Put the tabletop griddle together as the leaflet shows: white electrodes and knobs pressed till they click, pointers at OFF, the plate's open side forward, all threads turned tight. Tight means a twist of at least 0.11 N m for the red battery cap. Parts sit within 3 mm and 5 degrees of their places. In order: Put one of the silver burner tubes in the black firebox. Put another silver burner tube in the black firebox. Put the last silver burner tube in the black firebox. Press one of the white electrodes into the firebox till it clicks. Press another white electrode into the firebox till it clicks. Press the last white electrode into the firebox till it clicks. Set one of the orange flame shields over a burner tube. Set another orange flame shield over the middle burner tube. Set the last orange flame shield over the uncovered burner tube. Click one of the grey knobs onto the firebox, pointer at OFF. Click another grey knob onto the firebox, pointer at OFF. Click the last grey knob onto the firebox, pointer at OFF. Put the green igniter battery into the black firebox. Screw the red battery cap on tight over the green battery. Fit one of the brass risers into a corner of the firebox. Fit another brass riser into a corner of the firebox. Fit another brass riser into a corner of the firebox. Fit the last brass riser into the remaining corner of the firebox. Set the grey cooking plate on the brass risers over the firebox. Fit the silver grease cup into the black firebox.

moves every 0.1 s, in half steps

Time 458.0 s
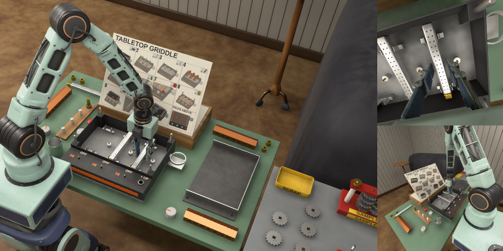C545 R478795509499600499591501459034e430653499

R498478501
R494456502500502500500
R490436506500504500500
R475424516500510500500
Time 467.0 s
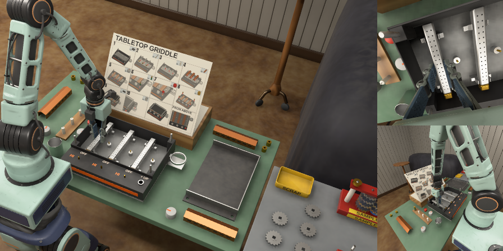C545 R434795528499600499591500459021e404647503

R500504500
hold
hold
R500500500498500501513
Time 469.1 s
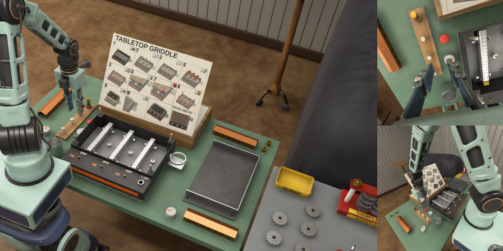C545 R407781552500600498591500459034e387644498

R457538539
R475524523
R491512511
hold
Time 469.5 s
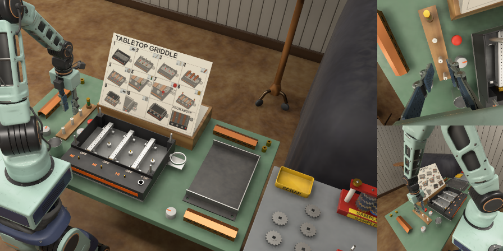C545 R403785557500600499591500459034e384648505

R500500500
hold
hold
hold
R500504500
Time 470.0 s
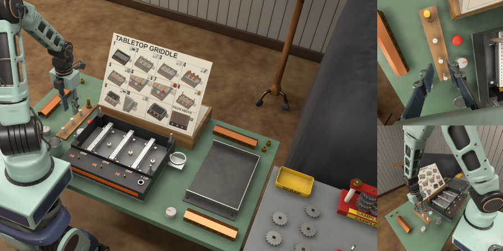C545 R403785557500600500591500459034e384648505

R500508500
R502516499
R500524497
R500532497
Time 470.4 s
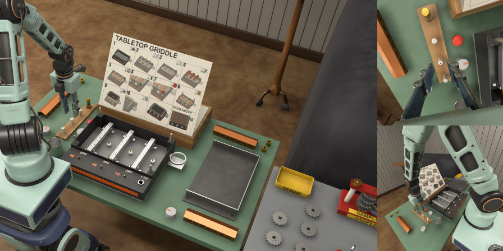C545 R403790556500600500591500459034e384649507

R499538498
R500542497
R500540497
R499534498
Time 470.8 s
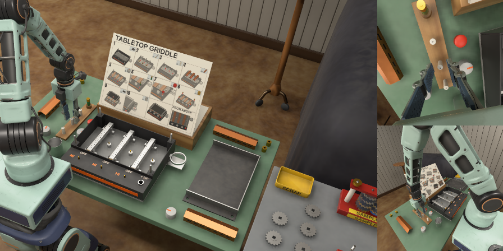C545 R403798556500600499591500459034e385654513

R500528500500500500473
R500520500
R500512500
hold
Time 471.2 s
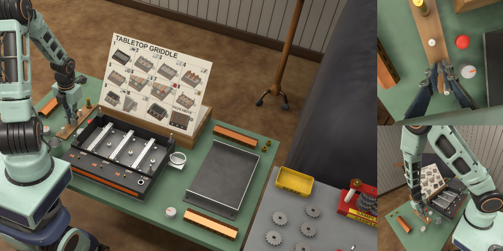C545 R403802556500600499591500459012e385656517

hold
hold
R500490500
R500476500
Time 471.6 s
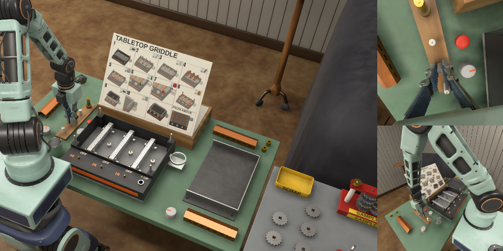C545 R402800556500600499591500459012e385656516

R503452497
R509434495
R522420486
R539418475
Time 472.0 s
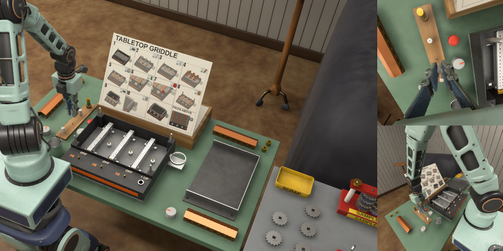C545 R406786554499600500591501459012e386648506

R560428460
R581446447
R596468437
R605486432
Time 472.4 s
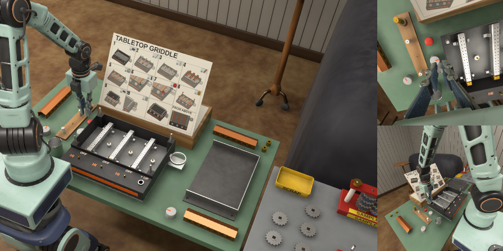C545 R424776542499600500591501459012e393641492

R608498430
R610502428e532500494
R610504428e534504503
R607510431
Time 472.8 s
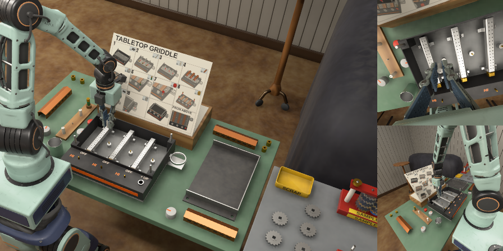C545 R447776527498600500591502459012e401641490

R599526437
R587540445
R566550457
R544552471
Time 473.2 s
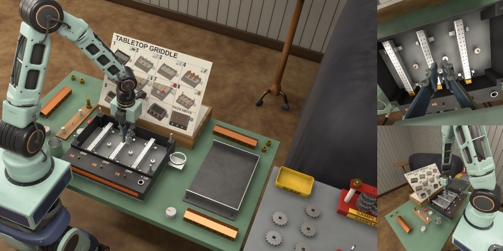C545 R464785516499600500591501459012e413645496

R523540483
R509524495
R502510499
hold
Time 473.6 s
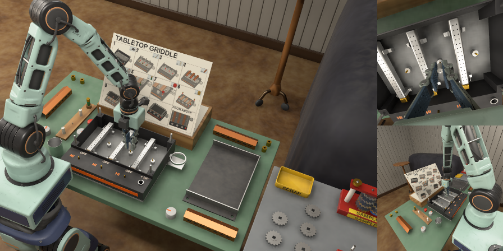C545 R466790514499600500591501459012e418648499

hold
hold
R500502500
R500506500
R501510502
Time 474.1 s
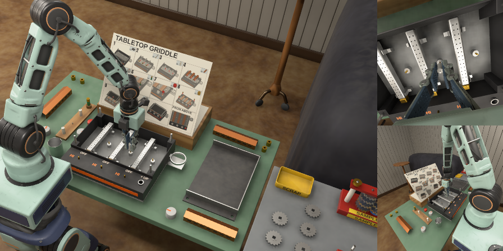C545 R466791514499600500591501459012e418649499

R501510502
R500510500
R500510500
R500510500
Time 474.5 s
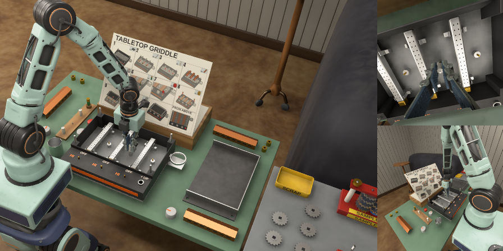C545 R466793514499600500591501459012e420650500

R500510500
R500508500
hold
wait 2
R500506500
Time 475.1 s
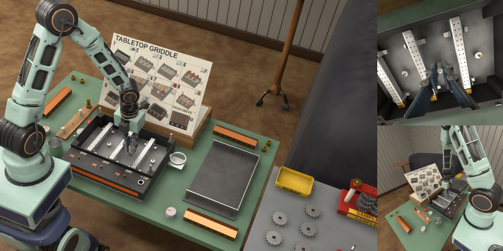C545 R466794514499600500591501459012e421651501

R500512500
R499514498
R499518498
R500518500
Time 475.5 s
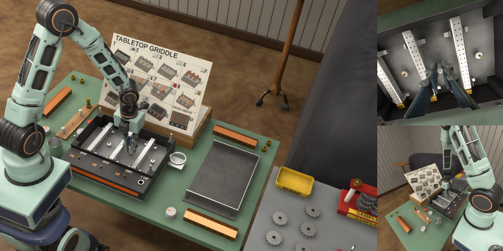C545 R466794514500600500591500459012e422651501

hold
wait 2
R500512500
R500506500
R500502500
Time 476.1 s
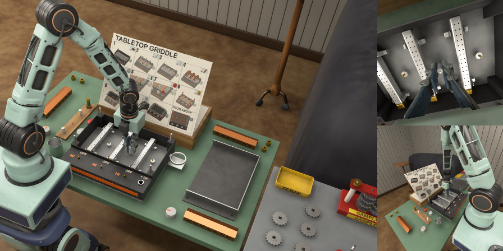C545 R466795514500600500591501459012e421651501

R500498500
hold
hold
R500500500
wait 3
R500500500500500500512
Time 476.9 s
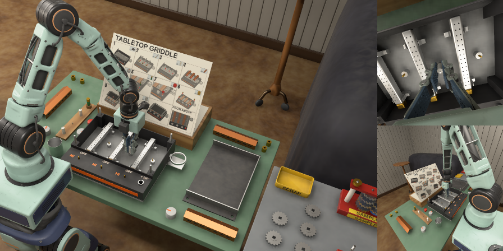C545 R466795514500600500591500459012e421651501

hold
hold
hold
hold
hold
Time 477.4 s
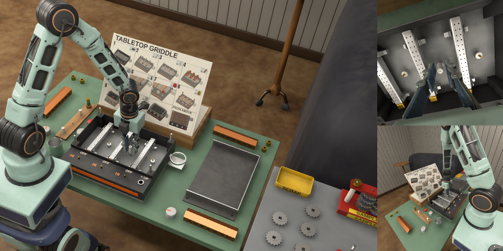C545 R466795514500600500591500459024e421651501

R500488500
R499474498
R497454500
R494442500498498501500
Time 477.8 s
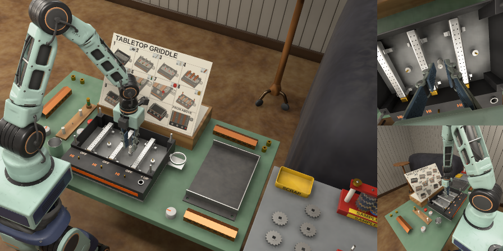C545 R465787514499600500591501459024e418648498

R480440504
R461450507500496500510
R438470513500496500500
R417488520500494500500
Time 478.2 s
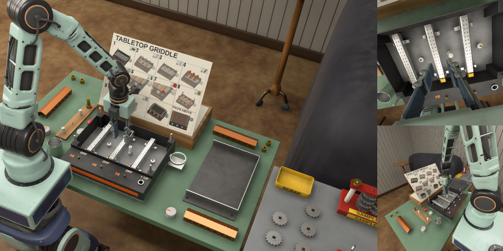C545 R455779516499600500592501462034e408642490

R402498533498490501500
R391500545498490501500
R393500559500490500500
R398500571501488502500
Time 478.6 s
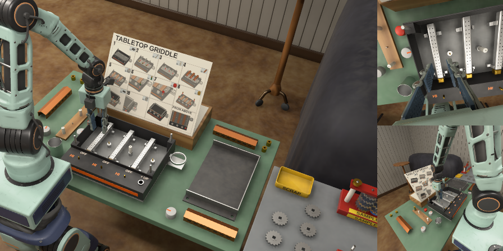C545 R433778527500600499595500469034e399639486

R407500582500488503500
R419500590500488503500
R429500602501488502500
R440502606501490502500
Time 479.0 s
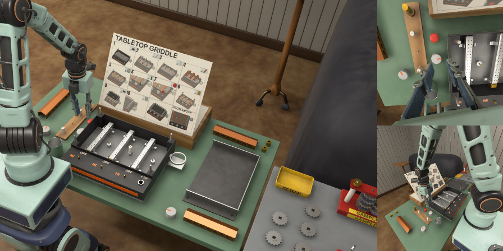C545 R416778547500600499598500478034e393642494

R454506607501490502500
R468510598501492502500e481534564
R479522581501494502500e485536560
R488532560501494502500e493534553
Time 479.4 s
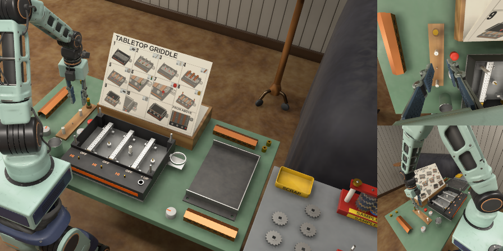C545 R409782566500600498599500484034e388649508

R495528538
R500518518
R500510506503500500500
hold
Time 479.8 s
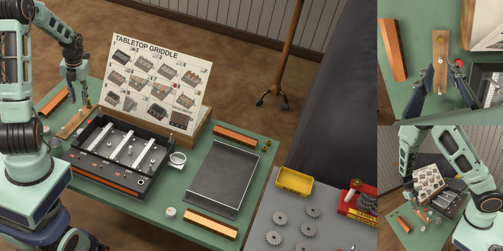C545 R409785570500600499599500485034e388653513

hold
hold
R502504499
R502508499
R500516497
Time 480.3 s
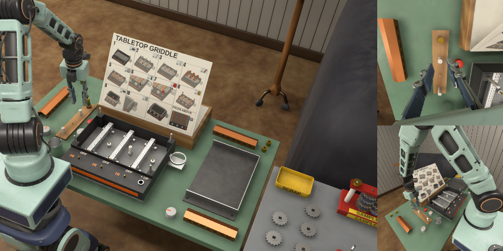C545 R409786570500600499599500485034e388654514

R499524498
R499532498
R500538497
R500542497
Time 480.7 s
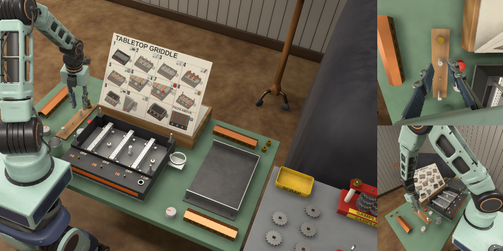C545 R409793570500600499599500485034e389656517

R500540500
R500536500
R500528500502500499473
R500518500
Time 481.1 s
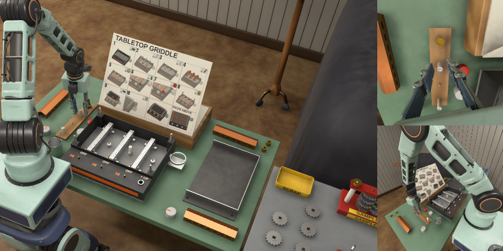C545 R409800570500600499599500485032e390660522

R500510500
R500504500
R500502500
hold
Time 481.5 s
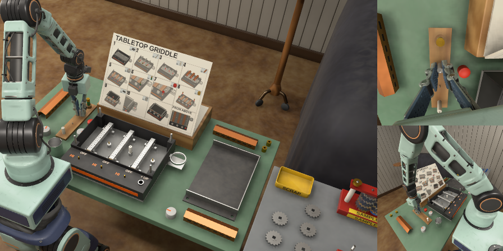C545 R409802570500600500599500485012e390661523

hold
R500490500
R500476500
R500452497
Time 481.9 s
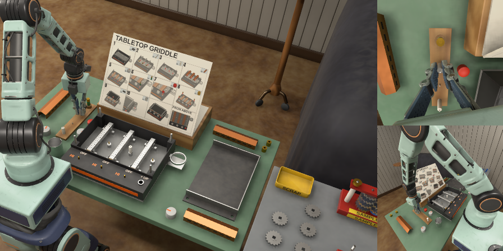C545 R409799570500600500599500485011e389660521

R501432492500502500500
R505418475498504501500
R512416456498506501500
R523428434498508501500
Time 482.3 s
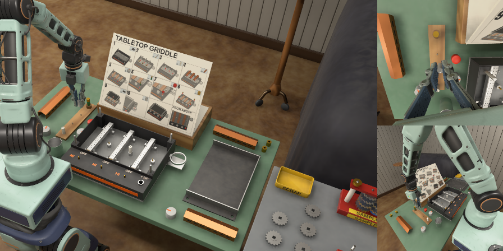C545 R410783564499600500598501482011e389650508

R531446413499510498500
R547470400499514498500
R563488395497516500500
R579504399498516501500
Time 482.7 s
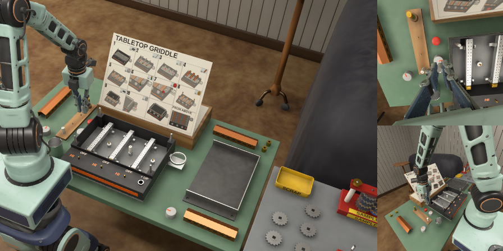C545 R419775544500600500596500473011e393641491

R587516408498516501500
R587532424497516500500
R580544443497512497500
R564550461497508497500e529522546
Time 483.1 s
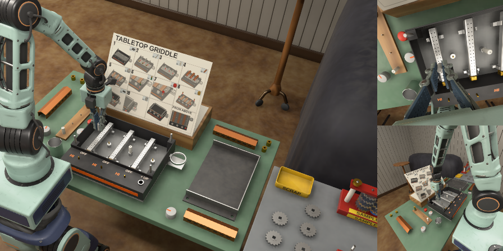C545 R437781527499600500593501462011e401641490

R546548474499506498500e529522546
R527534488e521516532
R512520495502502499500
hold
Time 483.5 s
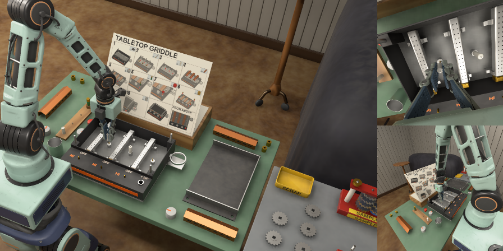C545 R444789524499600500591501459011e406645498

R500502500
hold
hold
hold
R500504500
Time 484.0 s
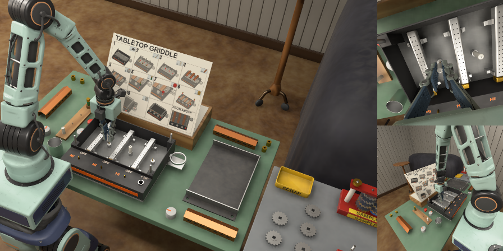C545 R444789524499600500591501459011e406645498

R500508500
R500510500
R500512500
R500512500
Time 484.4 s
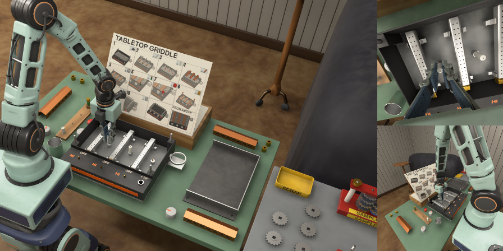C545 R444792524499600500591501459011e407646499

R500510500
R500510500
R500510500
hold
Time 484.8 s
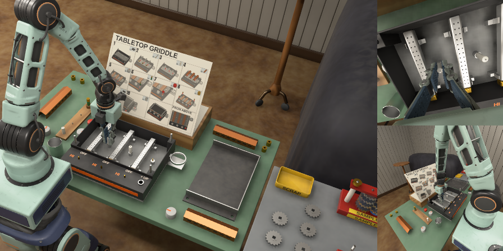C545 R444794524499600500591501459011e409647501

hold
hold
R500506500
R500512500
R500514500
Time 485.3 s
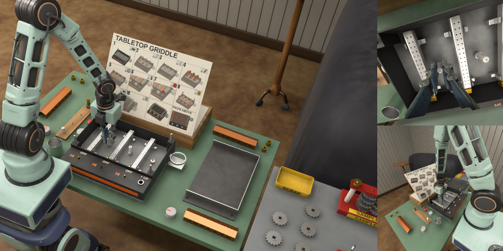C545 R444794524499600500591501459011e409647502

R500516500
hold
hold
R500516500
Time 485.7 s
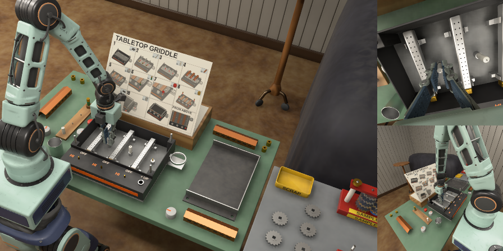C545 R444794524499600500591501459011e410648502

hold
hold
R500510500
R500504500
R500500500
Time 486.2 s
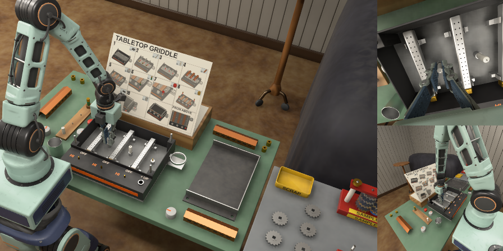C545 R444794524499600500591501459011e409648502

R500496500
hold
hold
R500500500
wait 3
R500500500500500500512
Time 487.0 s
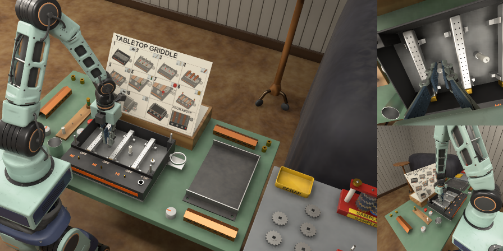C545 R444794524499600500591501459011e409647501

hold
hold
hold
R500496500
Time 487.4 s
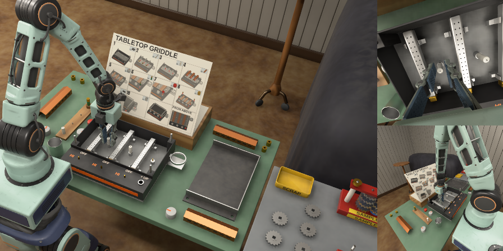C545 R444794524499600500591501459023e409647501

R500488500
R500474500
R500458500
R500446500
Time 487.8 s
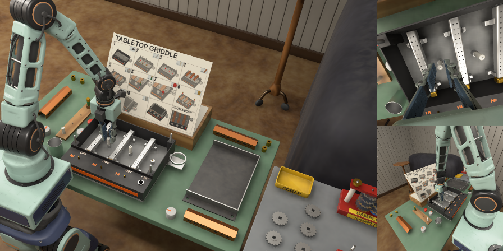C545 R444789524499600500591501459023e406645497

R500442500
R500448500
R500464500
R500480500497500500500
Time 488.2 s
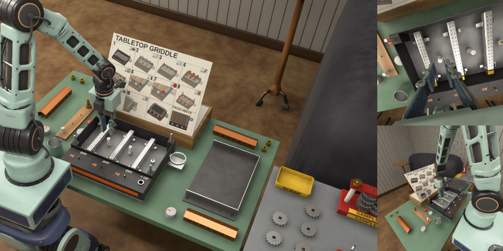C545 R444778524499600501591501459023e402640488

hold
hold
hold
B500499500
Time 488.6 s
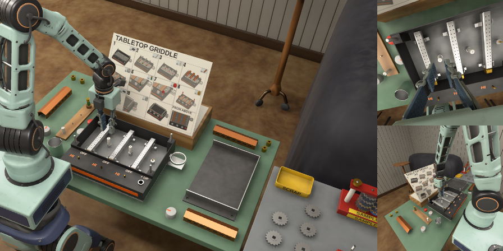C545 R444777524499600499591500459023e401640487

R500500500 B500496500
B500491500
B499485500
B499479500
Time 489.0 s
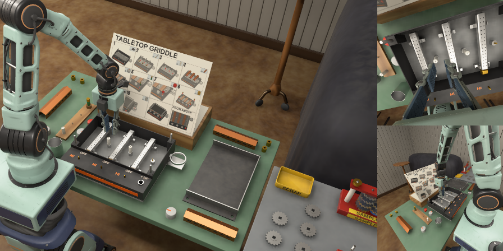C545 R448777522500600499591500459023e405640486

B499474500
B500471500
B499468500
B499466500
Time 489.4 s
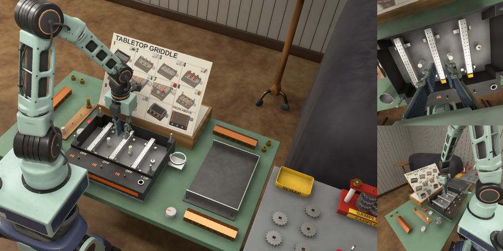C545 R460777517500600499591500459023e416640481

B499464500
B499464500
B499464500
B499465500
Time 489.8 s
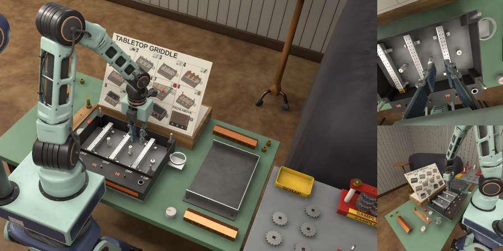C545 R475777511499600499591500459023e430640475

B499467500
B499471500
B499476500
B499480500
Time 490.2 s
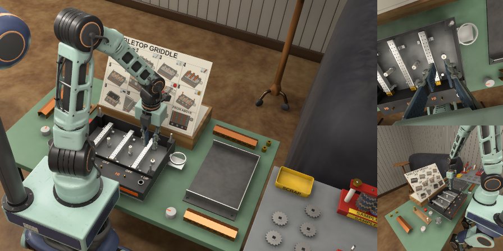C545 R486777506499600499591500459023e442640470

B500484500
B500489500
hold
hold
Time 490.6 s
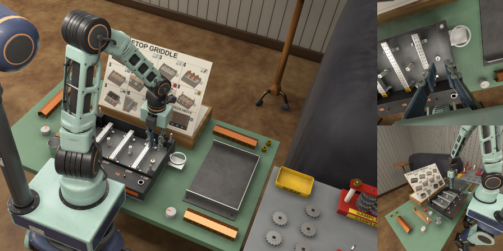C545 R489777504499600499591500459023e447640468

hold
hold
hold
R490500503
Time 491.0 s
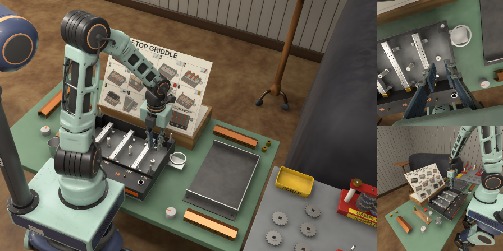C545 R489777505499600499591500459023e447640468

R478500508
R457500518
R438500526500500500510
R415500535
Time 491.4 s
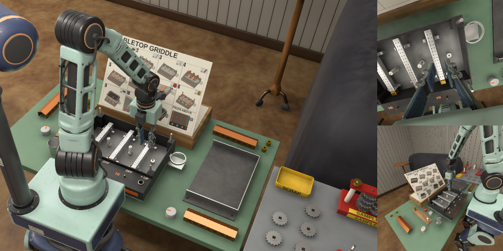C545 R479777509500600499591500459029e444640467

R399500541
R388500545
R387500546
R384500549
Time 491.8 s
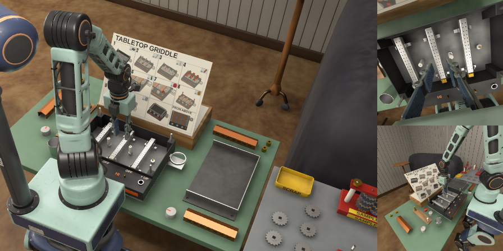C545 R455777519501600499591499459033e437639467

R384500549
R383500547
R385500547
R384500549
